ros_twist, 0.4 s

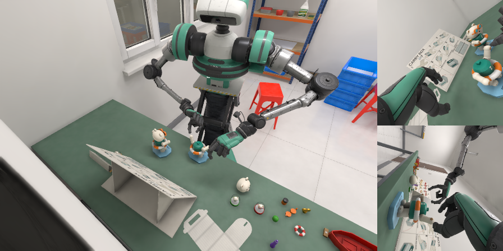R 356 -15 944, 96 15 -23, -4 90 44, 16, tips 15 25 124, 15 68 125, 6 43 74, -10 40 66, -21 39 60. L 475 150 963, 34 -17 -92, -62 69 -36, 60, tips 15 -9 124, 24 -84 125, 6 -84 125, -10 -40 66, -21 -39 60. Base. Camera 983 248 1619, -66 -31 -68, -40 92 -2

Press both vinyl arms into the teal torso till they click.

right_twist: {linear: {x: 0.003, y: -0.005, z: 0.015}, angular: {x: 0.19, y: 0.20, z: -0.11}}
right_gripper: {position: 0.005}
right_thumb: {thumb_x: 0.003, thumb_y: 0.025, thumb_z: -0.006}
right_index: {index_x: 0.003, index_y: -0.022, index_z: -0.006}
right_middle: {middle_x: 0.000, middle_y: 0.000, middle_z: -0.003}
right_ring: {ring_x: 0.000, ring_y: 0.000, ring_z: -0.004}
right_little: {little_x: -0.001, little_y: 0.001, little_z: -0.005}
left_twist: {linear: {x: -0.012, y: -0.003, z: -0.012}, angular: {x: -0.28, y: 0.10, z: -0.04}}
left_gripper: {position: 0.030}
left_thumb: {thumb_x: 0.000, thumb_y: -0.035, thumb_z: 0.000}
left_index: {index_x: 0.000, index_y: 0.038, index_z: 0.000}
left_middle: {middle_x: 0.000, middle_y: 0.038, middle_z: 0.000}
left_ring: {ring_x: 0.000, ring_y: 0.000, ring_z: 0.000}
left_little: {little_x: 0.000, little_y: 0.000, little_z: 0.000}
cmd_vel: {linear: {x: 0.000, y: 0.000}, angular: {z: 0.000}}
